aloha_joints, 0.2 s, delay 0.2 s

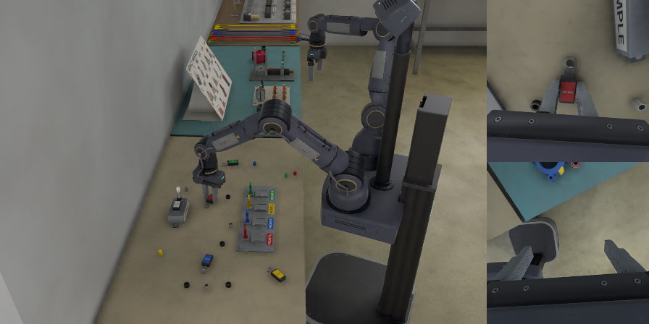R joints -12 2 -27 90 -18 83 -14, 377 -389 246, 0 0 -100, 0 -100 0, 110. L joints 11 40 -1 82 -23 56 91, 534 325 18, 0 0 -100, 100 1 0, 25. Torso joints 498. Base. Camera -231 1576 1177, 37 -74 -57, -90 -43 -3
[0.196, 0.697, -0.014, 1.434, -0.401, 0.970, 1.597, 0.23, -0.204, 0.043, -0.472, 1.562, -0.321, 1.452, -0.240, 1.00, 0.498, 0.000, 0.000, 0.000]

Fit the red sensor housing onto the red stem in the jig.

[0.222, 0.567, 0.010, 1.502, -0.402, 1.029, 1.461, 0.19, -0.205, 0.042, -0.471, 1.563, -0.321, 1.452, -0.240, 1.00, 0.498, 0.000, 0.000, 0.000]
